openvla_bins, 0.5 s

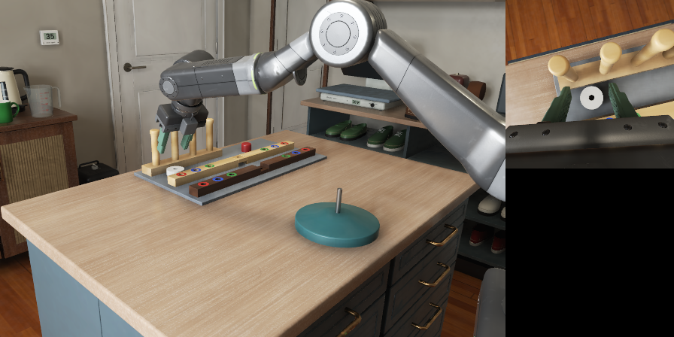R -196 -57 1093, -33 68 66, 79 -19 59, 54. Base. Camera 397, 3 -94 -33

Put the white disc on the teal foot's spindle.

131 152 134 129 111 122 126 128 128 128
